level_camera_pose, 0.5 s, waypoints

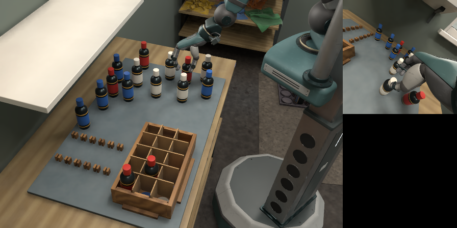R 75 719 1011, -5 98 -20, -96 1 29, 33, tips 16 23 125, 22 70 126, 4 71 126. Base. Camera 1690, 3 69 73, 100 -4 0
R519680503495598480404501529033t500500500i500500500m500500500 B500500500

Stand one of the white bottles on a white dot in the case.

R518686503495598480404501529019t499508500i500493500m500493500
